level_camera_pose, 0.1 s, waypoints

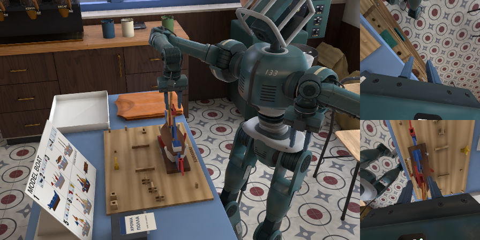R -35 670 1274, 1 100 0, -98 1 -19, 38. L 374 655 965, 1 100 1, 83 0 -56, 32. Base. Camera 1809, -1 50 87, 100 1 0
R491668569501600500402501481038 L594664491501600501583500444032 B500500500

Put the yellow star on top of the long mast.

R486658566502600499402502481038 B500500501
